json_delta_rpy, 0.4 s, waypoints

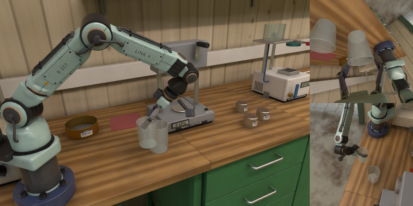R 216 -257 190, -11 63 -77, -98 -18 0, 64. Camera -364 -526 510, 85 35 -38, 36 -93 -5

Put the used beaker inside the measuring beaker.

{"arm": {"position": {"x": 119.2, "y": 10.6, "z": 30.7}, "rotation": {"roll": 0.3, "pitch": 0.2, "yaw": -9.9}, "grip": 0.67}}
